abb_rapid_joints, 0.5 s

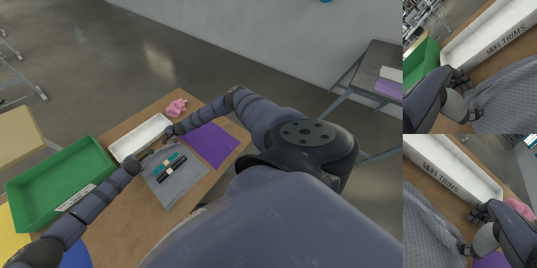R joints 62 35 -110 75 19 -32 85, 581 -195 16, 2 0 -100, 99 14 2, 50, tips 15 11 124, 21 77 125, 4 77 125, -12 77 121, -27 79 110. L joints 44 17 -85 75 8 -63 88, 549 51 15, 2 0 -100, -99 -14 -2, 49, tips 15 -13 124, 21 -77 125, 4 -77 125, -13 -77 122, -27 -79 109. Torso joints 850. Base. Head -40 56. Camera 104 -45 750, 43 -36 -83, -64 -77 0
T_ROB_R: MoveAbsJ [61.8,34.8,-110.4,75.5,18.7,-31.9,85.5], vmax, fine, tool0;
T_ROB_R: g_MoveTo 50.2;
T_ROB_R: Set_thumb [15.0,11.4,124.0];
T_ROB_R: Set_index [21.0,76.8,125.3];
T_ROB_R: Set_middle [4.3,76.5,125.4];
T_ROB_R: Set_ring [-12.3,77.1,121.5];
T_ROB_R: Set_little [-27.4,79.0,109.6];
T_ROB_L: MoveAbsJ [44.2,16.8,-85.2,74.6,8.1,-63.4,87.8], vmax, fine, tool0;
T_ROB_L: g_MoveTo 48.6;
T_ROB_L: Set_thumb [15.0,-13.1,124.3];
T_ROB_L: Set_index [20.9,-76.8,125.4];
T_ROB_L: Set_middle [4.1,-76.6,125.3];
T_ROB_L: Set_ring [-12.6,-77.1,121.5];
T_ROB_L: Set_little [-27.3,-79.4,109.4];
Set_torso [850.5];
Set_base [0.0,0.0,0.0];
Set_head [-39.8,55.9];

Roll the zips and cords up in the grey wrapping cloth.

T_ROB_R: MoveAbsJ [61.6,33.9,-110.5,73.7,19.1,-31.1,85.1], vmax, fine, tool0;
T_ROB_R: g_MoveTo 60.3;
T_ROB_R: Set_thumb [15.7,6.6,124.7];
T_ROB_R: Set_index [21.0,83.6,125.3];
T_ROB_R: Set_middle [4.3,83.4,125.4];
T_ROB_R: Set_ring [-12.3,83.9,121.5];
T_ROB_R: Set_little [-27.5,86.0,109.6];
T_ROB_L: MoveAbsJ [44.4,16.1,-85.2,72.9,7.9,-62.7,87.5], vmax, fine, tool0;
T_ROB_L: g_MoveTo 60.3;
T_ROB_L: Set_thumb [15.0,-6.6,124.4];
T_ROB_L: Set_index [21.0,-83.6,125.4];
T_ROB_L: Set_middle [4.1,-83.5,125.3];
T_ROB_L: Set_ring [-12.6,-83.9,121.5];
T_ROB_L: Set_little [-27.2,-85.5,109.4];
